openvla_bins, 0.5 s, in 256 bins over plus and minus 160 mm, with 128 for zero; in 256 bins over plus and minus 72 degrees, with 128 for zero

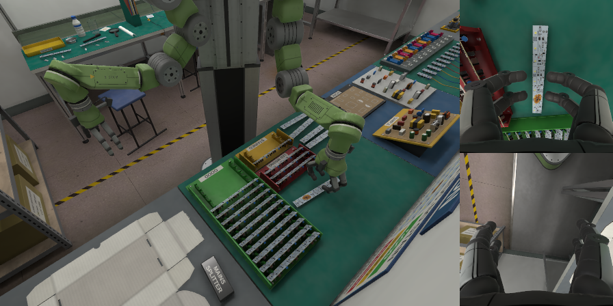R -452 -45 854, 4 67 74, 78 44 -44, 126, tips 18 -74 147, 18 74 147, -18 74 147, -18 -74 147. L 321 101 827, 4 67 74, 51 63 -59, 27, tips 18 21 130, 18 -22 130, -18 -22 131, -18 22 131. Base. Camera 736, -4 -67 -74

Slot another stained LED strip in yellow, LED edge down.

128 128 128 128 128 128 255 128 128 128 128 128 128 128 128 128 128 128 128 129 128 128 128 128 127 55 128 128 128 128 128 128 128 128 128 128 128 128 128 128 128
